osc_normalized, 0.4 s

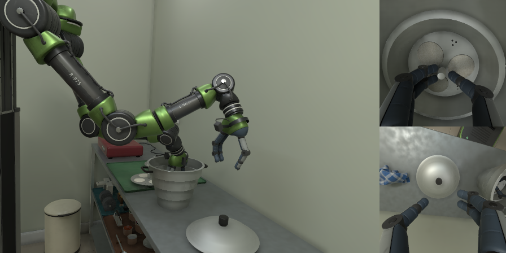R 663 -320 264, -5 8 -100, -48 87 9, 55, tips 0 -37 146, 12 36 147, -12 36 147. L 565 -33 74, -7 -3 -100, 89 45 -8, 19, tips 0 19 145, 12 -17 146, -12 -16 146. Base. Camera 318 -1033 464, 28 95 -13, 96 -27 7

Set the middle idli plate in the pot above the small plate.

[0.000, 0.000, 0.000, 0.000, 0.000, 0.000, 0.13, 0.000, 0.000, 0.000, 0.000, 0.000, 0.000, 0.000, 0.000, 0.000, -0.013, 0.052, 0.307, 0.001, 0.001, 0.043, 0.42, 0.000, 0.019, 0.000, 0.000, -0.008, 0.000, 0.000, -0.015, 0.000, 0.000, 0.000, 0.000]
